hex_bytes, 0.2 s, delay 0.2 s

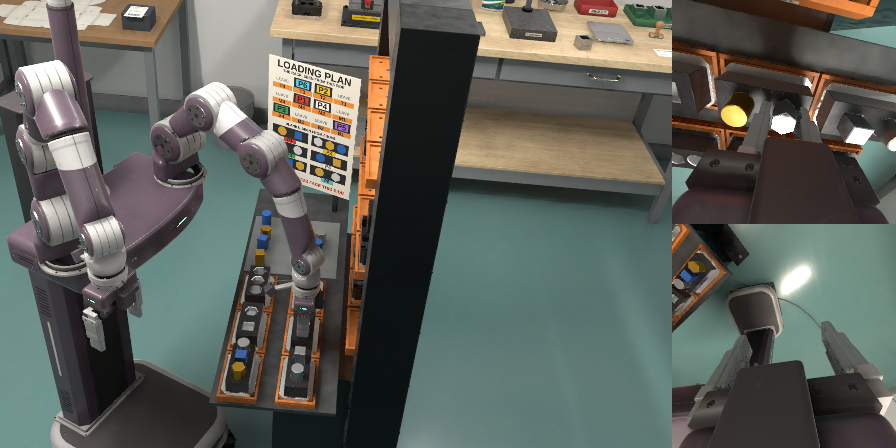R -348 1039 999, 0 100 1, -47 1 -88, 94. L 15 1330 1314, 0 100 1, -5 1 -100, 35. Base. Camera 1399, 4 60 80, 100 -7 0

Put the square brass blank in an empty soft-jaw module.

8008008008008008000007D77C36A3800800800A02800800800
